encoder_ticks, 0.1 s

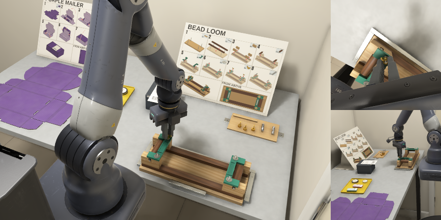R joints 16 28 118 0 35 -69, 355 -86 93, 0 0 -100, 79 -61 0, 11. Torso joints 539. Base. Camera -317 -341 789, 72 28 -64, 38 -92 2
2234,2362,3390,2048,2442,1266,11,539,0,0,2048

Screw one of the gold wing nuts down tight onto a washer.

2233,2363,3388,2049,2443,1606,0,539,0,0,2048
